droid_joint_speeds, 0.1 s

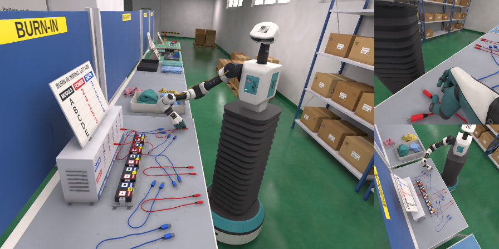R joints 4 49 92 96 -106 -52, 280 -358 878, -52 16 -84, 29 96 0, 11, tips 17 29 106, 18 66 107, 6 43 75, -10 40 66, -22 39 60. Torso joints 402. Base. Camera 1372 599 1619, -68 -58 -44, -67 74 8

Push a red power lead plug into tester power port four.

[-0.56, 0.39, 0.20, 0.38, 0.88, 0.19, 0.89, 0.000, 0.000, 0.000, 0.000, 0.000, 0.000, 0.000, 0.000, 0.000, 0.000, 0.000, 0.000, 0.000, 0.000, 0.000, 0.000, 0.000, 0.000, 0.00]
